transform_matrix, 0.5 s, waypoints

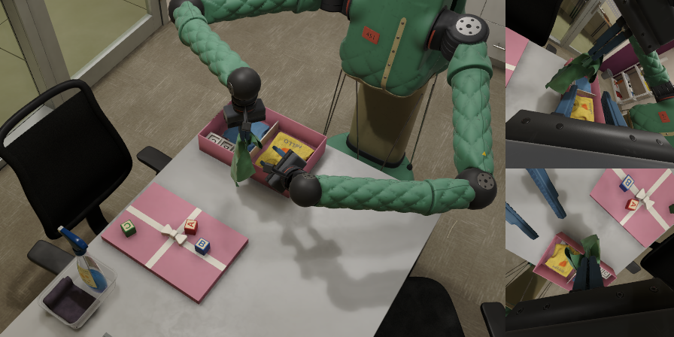R 787 -141 1096, 0 0 -100, 78 -62 0, 2. L 797 -43 1075, -46 -80 -38, -82 21 54, 45. Base. Camera 1670 474 2324, -51 -34 -79, -56 83 1
right matrix: 0.621 0.784 0.000 0.787 0.784 -0.621 0.000 -0.141 0.000 0.000 -1.000 1.096; gripper: 0.002
left matrix: 0.355 -0.815 -0.458 0.797 -0.556 0.210 -0.804 -0.043 0.752 0.540 -0.378 1.075; gripper: 0.045
base: 0.000 0.000 0.000

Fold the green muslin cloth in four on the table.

right matrix: 0.621 0.784 0.000 0.787 0.784 -0.621 0.000 -0.142 0.000 0.000 -1.000 1.096; gripper: 0.000
